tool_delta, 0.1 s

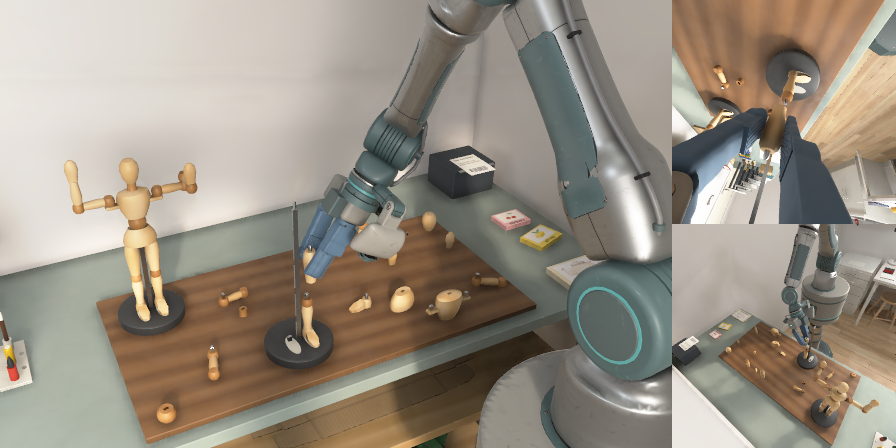R -35 671 985, -51 84 -17, 39 5 -92, 22. Camera 844, 0 51 86, 100 0 0

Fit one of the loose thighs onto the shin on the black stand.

R495505512500499500494
